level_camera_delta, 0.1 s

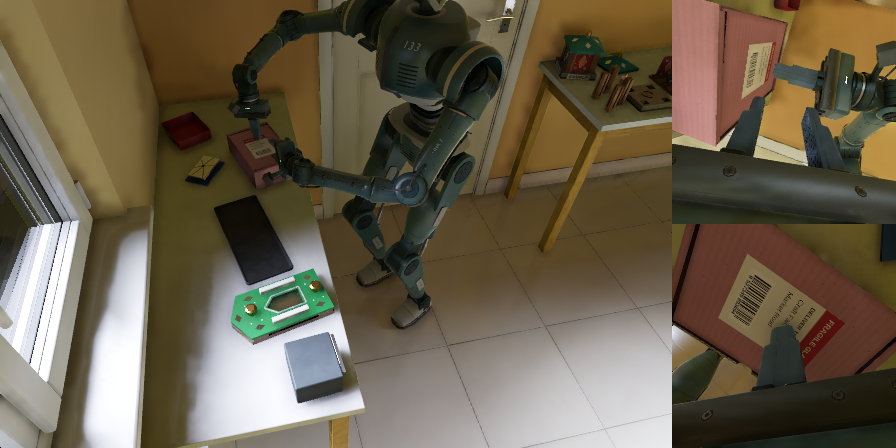R -264 995 1343, 9 98 -19, -96 13 24, 0. L -192 950 1217, -49 26 83, -13 -96 23, 38. Base. Camera 1100, 0 73 69, 100 0 0

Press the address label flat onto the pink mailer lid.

R507510488500500500501 L504492494500501500512 B500500500
